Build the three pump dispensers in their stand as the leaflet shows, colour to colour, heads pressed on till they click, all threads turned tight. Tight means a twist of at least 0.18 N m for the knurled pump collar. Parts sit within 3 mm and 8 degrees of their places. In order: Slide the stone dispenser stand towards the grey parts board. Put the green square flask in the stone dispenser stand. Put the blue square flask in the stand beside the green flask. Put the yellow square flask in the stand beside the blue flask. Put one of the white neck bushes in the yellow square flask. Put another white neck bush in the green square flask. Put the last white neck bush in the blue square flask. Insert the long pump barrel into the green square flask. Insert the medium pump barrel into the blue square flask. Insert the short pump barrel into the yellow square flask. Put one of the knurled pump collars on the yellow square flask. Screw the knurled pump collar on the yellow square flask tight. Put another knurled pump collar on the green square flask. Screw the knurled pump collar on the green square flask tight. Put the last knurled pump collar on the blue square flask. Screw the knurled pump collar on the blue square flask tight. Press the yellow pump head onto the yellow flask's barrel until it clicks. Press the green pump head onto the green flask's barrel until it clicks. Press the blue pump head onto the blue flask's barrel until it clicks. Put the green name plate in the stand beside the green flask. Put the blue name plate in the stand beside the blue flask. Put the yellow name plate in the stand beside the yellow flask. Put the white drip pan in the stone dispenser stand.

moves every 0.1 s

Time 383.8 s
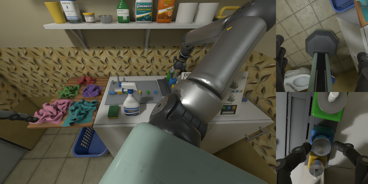C542 R579605416498598517596497529036t500472645i523602629m500526646r477603629e579506331 L402568275500600499550500587126t500576645i523426647m500426647r477426647e413486199 E439542

Rt500505500m500496500
Rt500505500m500496500
Rt500499500m500496500
Rt500502499m500496499
Rt500506498i500496504m500492497r500497503
R500499498500502501500t500510497i500494505m500489496r500493506
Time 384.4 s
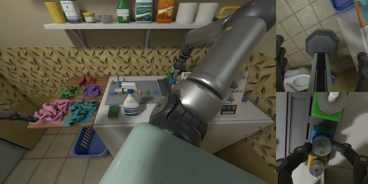C542 R579605416498598517596497529031t500474645i523602629m500523646r477603629e579506331 L402568275500600499550500587126t500576645i523426647m500426647r477426647e414486199 E439542

R500499498500514501500i500494505r500492506
R500500498501528500500i500494505m500489497r500493506
R499500499500539500500i500494505r500494505
R499500499500546500500i500493505r500493504
R500500499500549500500e498513513
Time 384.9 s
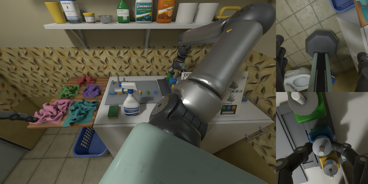C542 R579605416507598517596498473029t500476644i523592638m500523646r477592638e580509332 L402568275500600499550500587126t500576645i523426647m500426647r477426647e414486199 E439542

R500499499500549500500
R500499499500543500500i500496502r500502499
R500500499500535500500i500495503
R500500498500520500500
Ri500495503
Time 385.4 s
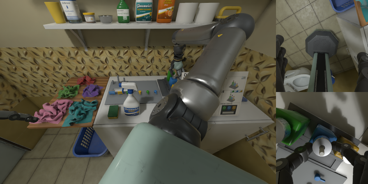C542 R578605416516598509557498418029t500476644i523586642m500523646r477587641e578514339 L402568275500600499550500587126t500576645i523426647m500426647r477426647e414486199 E439542

hold
R501499499
hold
hold
Rt500506499m500491498
Rt500502500m500497500
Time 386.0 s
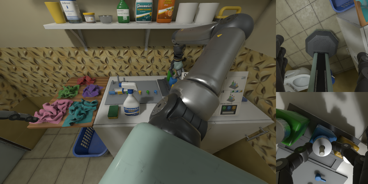C542 R578605416516598508556498417030t500475645i523582644m500523646r477589640e577514339 L402568275500600499550500587126t500576645i523426647m500426647r477426647e414486199 E439542

Rt500499500m500501500
hold
Rt500499500m500501500
Rm500501500
Rt500497500m500503500
hold
Rm500501500
hold
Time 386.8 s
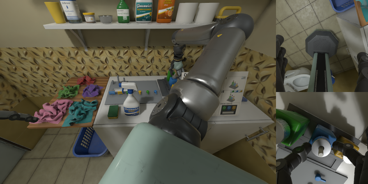C542 R578605416516598508556498417037t500472645i523582644m500527646r477589640e577514339 L402568275500600499550500587126t500576645i523426647m500426647r477426647e414486199 E439542

R500499498500498500500t500499500i500510494m500501500r500507495
R501498498500486500500t500499500i500515490r500506496
R501497498500472500500t500499500i500515490r500510492
R501497498500460500500t500499500i500510493r500508493
R501498498501454501500i500507494e507492487
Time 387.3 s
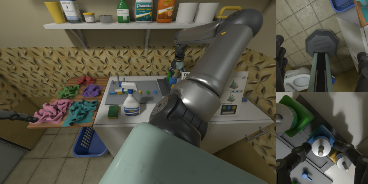C542 R579605416512598513583497444039t500471645i523598633m500528646r477598634e579511335 L402568275500600499550500587126t500576645i523426647m500426647r477426647e414486199 E439542

R502498498501451501500i500504496m500501500r500505496
R501499499500451500500i500504496
R501499499500457500500i500503498
R501499499501466500500e500498498
R500499498501480500500i500504496
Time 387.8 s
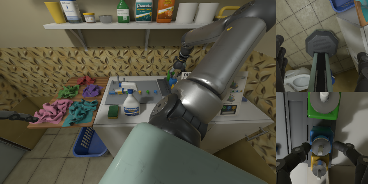C542 R579605416499598517598498518040t500470645i523600632m500528646r477603629e580507330 L402568275500600499550500587126t500576645i523426647m500426647r477426647e414486199 E439542

R500499498
R501498499500499500500i500502498
hold
R500499499
hold
hold
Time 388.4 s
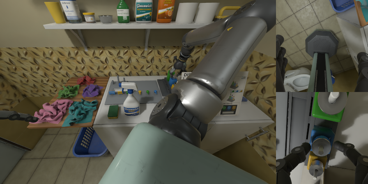C542 R579605416497598517595498530040t500470645i523603629m500528646r477603629e580506330 L402568275500600499550500587126t500576645i523426647m500426647r477426647e414486199 E439542

Rt500503500m500497500
Rt500505500m500496500
hold
Rt500505500m500496500
Rt500505500m500496500
Rt500501500m500500501
Rt500503499i500498502m500495499r500499501
Rt500506498i500495504m500489497r500496503
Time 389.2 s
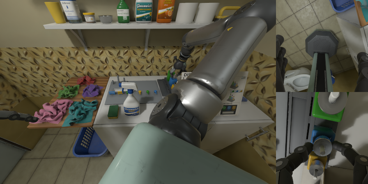C542 R579605416497598518596498530031t500475645i523602630m500524647r477602630e580506330 L402568275500600499550500587126t500576645i523426647m500426647r477426647e414486199 E439542

Rt500508497i500494505m500487495r500493506
Ri500494505m500488496r500494505
R500499498500508500500t500509497i500494505m500487496r500494505
R500500498500522500500t500509498i500494505r500494505
R500501498500535500500i500493505r500494504
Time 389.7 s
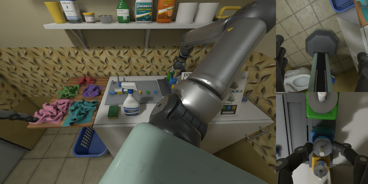C542 R579605416501598518600498507030t500476645i523593637m500523646r477593638e580507331 L402568275500600499550500587126t500576645i523426647m500426647r477426647e414486199 E439542

R499501498500544500500i500493504
R500501498500548500500i500495503r500496502
R500500499500549500500i500494503r500495503e496514516
R500500499499546500500i500494503r500494503
R500501499499541500500i500494503r500494503
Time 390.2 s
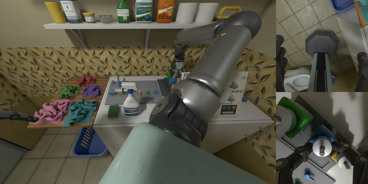C542 R579605416514598511570498428030t500476645i523583643m500523646r477584642e579512336 L402568275500600499550500587126t500576645i523426647m500426647r477426647e414486199 E439542

R501500498500528500500i500495503
R501500498500512500500i500495502r500495502
R501500498500503500500
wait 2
Rt500505499m500494499
Rt500499500m500499500r500501500
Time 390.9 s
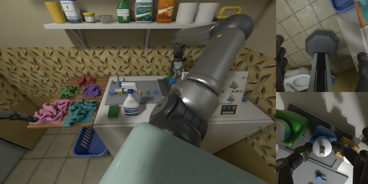C542 R579605416516598508555498417031t500475645i523577645m500523646r477579644e578514339 L402568275500600499550500587126t500576645i523426647m500426647r477426647e414486199 E439542

Rm500501500
hold
Rt500499500m500501500
Rm500501500
Rt500497500m500503500
Rt500497500
hold
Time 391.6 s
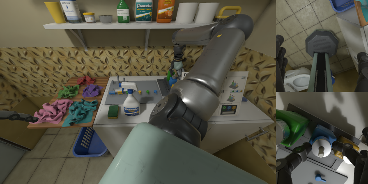C542 R579606416516598508556498417037t500472645i523577645m500527646r477580644e577514339 L402568275500600499550500587126t500576645i523426647m500426647r477426647e414486199 E439542

hold
R500498498500492500500t500499500i500511495r500510494
R500497498500478500500i500517491m500501500r500514492
R501497498500465500500i500514492r500515491
R501498498500457500500i500512491r500513491e507492487
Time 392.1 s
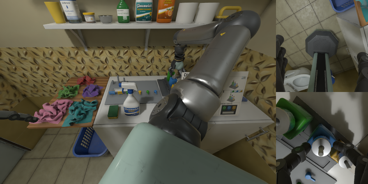C542 R579605416513598512578498437040t500470645i523591638m500528646r477593637e579512336 L402568275500600499550500587126t500576645i523426647m500426647r477426647e414486199 E439542

R501499498501452500500i500510492r500509493
R502499499501451500500i500508493r500506495
R501499499500455500500i500505496
R500499499500460500500i500503498r500502498
R501499499500472500500
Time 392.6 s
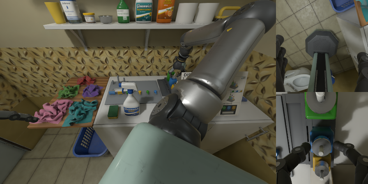C542 R579605416499598517598497518040t500470645i523602629m500528646r477602630e579507331 L402568275500600499550500587126t500576645i523426647m500426647r477426647e413486199 E439542

R501499498500487501500
Rr500502498
R501498498501500500500
Rr500503497
R500499499
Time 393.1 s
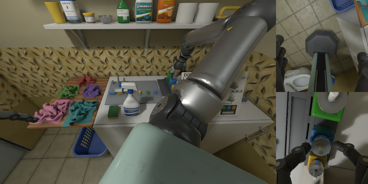C542 R579605416497598518595498530040t500470645i523603629m500528646r477601631e579506330 L402568275500600499550500587126t500576645i523426647m500426647r477426647e413486199 E439542

Rt500504500m500497501r500502498
Rt500505500m500496501
Rt500505500m500495500
Rt500505500m500494500
Rt500505500m500494500
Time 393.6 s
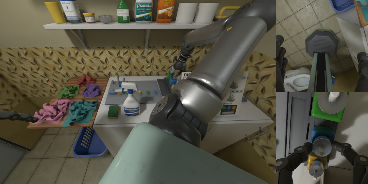C542 R579605416497598518596498529031t500475645i523603629m500524647r477600632e579506330 L402568275500600499550500587126t500576645i523426647m500426647r477426647e413486199 E439542

Rt500502499m500497499
Rt500505498i500499501m500493497r500501499
Rt500508497i500495504m500488495r500498502
R500499498500507500500t500509497i500492506m500486495r500495504
R500499498500520500500r500493505e503507503
R500500499500532500500i500494505m500487496r500493505
R500500499500539500500i500493504r500493505
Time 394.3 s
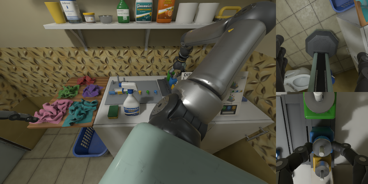C542 R579605416502598518600498502029t500476645i523595636m500522646r477592637e581508331 L402568275500600499550500587126t500576645i523426647m500426647r477426647e413486199 E439542

R500499499500544500500i500493504r500493504
R500499499500544500500i500493504
R500499499500541500500i500493504r500496502
R500499499500537500500i500493504r500495503
R500499498499526500500i500493504r500494503
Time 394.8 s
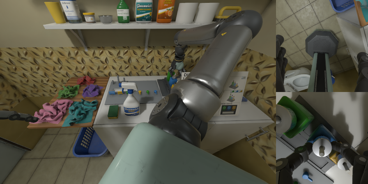C542 R579605416514598511572498431029t500476645i523583642m500523646r477584642e578512337 L402568275500600499550501587126t500576645i523426647m500426647r477426647e414486199 E439542

hold
R501499498500502500500i500496502r500498501
Rr500498501
hold
hold
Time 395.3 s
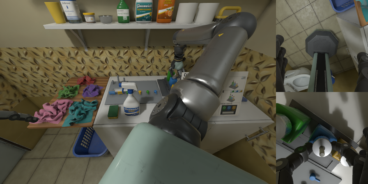C542 R579605416515598509565497424029t500476645i523578645m500523646r477578645e578513338 L402568275500600499550500587126t500576645i523426647m500426647r477426647e414486199 E439542

Rt500504499m500493498r500500499
Rt500499500m500499500r500501500
Rm500501500
Rr500501500
Rt500499500m500501500
Rm500501500
Rt500496500m500504500
Rt500496500
Rt500497500
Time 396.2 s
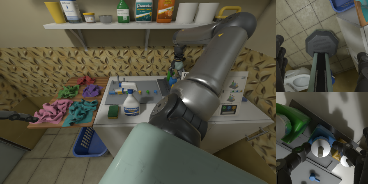C542 R579606416515598509565497424039t500471645i523578645m500527647r477580645e578513338 L402568275500600499550500587126t500576645i523426647m500426647r477426647e414486199 E439542

Rt500499500m500501500
R500498499500493500500i500510495r500509495e502502499
R500497499501481500500i500514492r500516490
R501497498501469500500i500514492r500517489
R502498497500460500500i500513491m500501500r500512491
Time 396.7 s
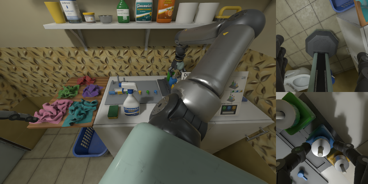C542 R579605416511598514587498451040t500470645i523592638m500528647r477595635e579512335 L402568275500600499550500587126t500576645i523426647m500426647r477426647e414486199 E439542

R501498498500456500500t500499500i500512491r500508493
R501499498500456500500r500505495
R501499499501459500500r500504497
R501499499501464500500i500502498e501498497
R501499498500475500500
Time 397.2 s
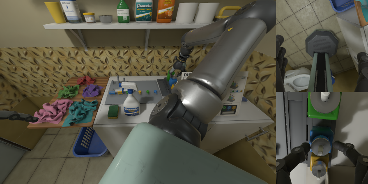C542 R579605416498598518597497524041t500470645i523602630m500529647r477603629e580507331 L402568275500600499550500587126t500576645i523426647m500426647r477426647e414486199 E439542

R500499498500488501500i500501499
hold
hold
Rt500501500m500498500
Rt500505500m500495500
hold
